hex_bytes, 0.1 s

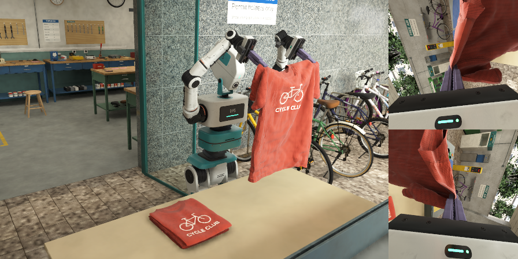R 333 189 1613, 53 48 -70, 28 -88 -39, 3. L 635 190 1833, 51 48 -71, -28 88 39, 3. Base. Camera 1741, 1 30 95, 100 -2 0

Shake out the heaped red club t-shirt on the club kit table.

7FE7CD7FA800800800FF2804834800800800800FFF800800800
